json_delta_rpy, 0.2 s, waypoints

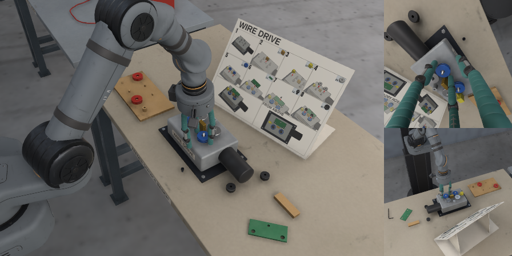R 601 41 89, 11 1 -99, -99 -10 -11, 57. Base. Camera 161 -584 877, 39 60 -70, 84 -54 2

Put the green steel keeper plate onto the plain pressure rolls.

{"arm": {"position": {"x": -0.3, "y": -6.3, "z": 24.0}, "rotation": {"roll": 0.3, "pitch": 0.4, "yaw": -0.5}, "grip": 0.70}, "base": {"forward": 0.0, "left": -0.2, "turn_left": 0.0}}
